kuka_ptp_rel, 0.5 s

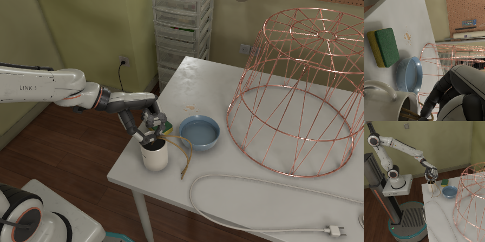R joints -13 -13 143 -90 60 41, 452 -119 137, -12 -70 -71, 99 -16 -1, 0, tips 24 54 156, 27 75 157, 9 63 92, -14 60 82, -31 59 74. Torso joints 500. Camera 65 -437 756, 58 35 -74, 52 -86 0

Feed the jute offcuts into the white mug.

GRIP(5.7)
SET_thumb({thumb_x -0.5, thumb_y -13.5, thumb_z 2.0})
SET_index({index_x -2.8, index_y 14.5, index_z 1.7})
SET_middle({middle_x -0.5, middle_y -0.8, middle_z 9.2})
SET_ring({ring_x 0.6, ring_y -1.9, ring_z 8.2})
SET_little({little_x -0.7, little_y -0.2, little_z 4.7})
